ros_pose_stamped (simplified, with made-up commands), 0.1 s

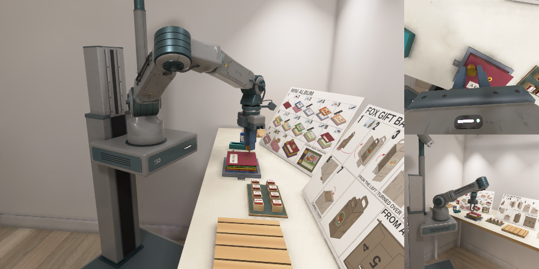R 449 136 74, -1 0 -100, 83 -56 -1, 24. Base. Camera 791 -773 370, -50 83 -26, 86 52 0
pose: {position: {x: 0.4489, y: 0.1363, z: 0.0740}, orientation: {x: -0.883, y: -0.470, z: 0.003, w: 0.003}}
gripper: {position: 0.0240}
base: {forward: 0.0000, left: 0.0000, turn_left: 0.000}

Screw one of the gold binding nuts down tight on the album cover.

pose: {position: {x: 0.4505, y: 0.1387, z: 0.0721}, orientation: {x: -0.883, y: -0.469, z: 0.002, w: 0.003}}
gripper: {position: 0.0141}
